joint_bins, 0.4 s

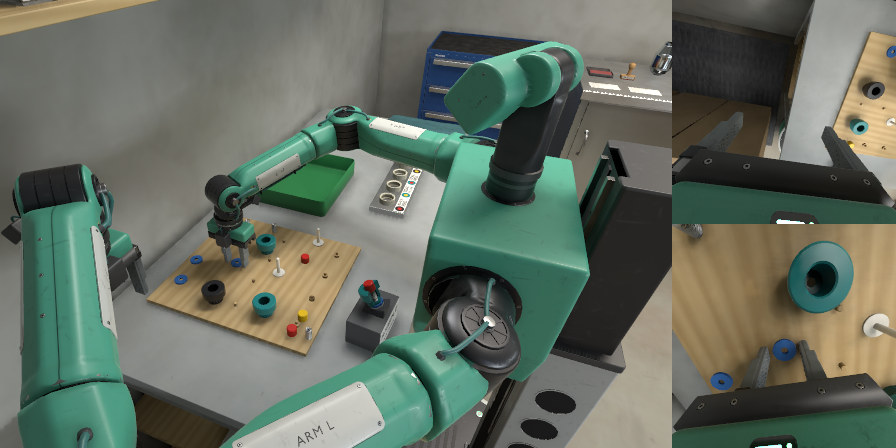R joints 88 21 -99 83 -91 80 -25, 641 -65 25, -1 -1 -100, -100 6 1, 42. L joints 105 57 -85 99 -79 106 -136, 571 341 278, 1 0 -100, 0 -100 0, 110. Torso joints 539. Camera 118 619 767, 27 -75 -60, -94 -35 2

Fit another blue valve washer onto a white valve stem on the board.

128 128 128 128 128 128 128 62 128 128 128 128 128 128 128 255 128
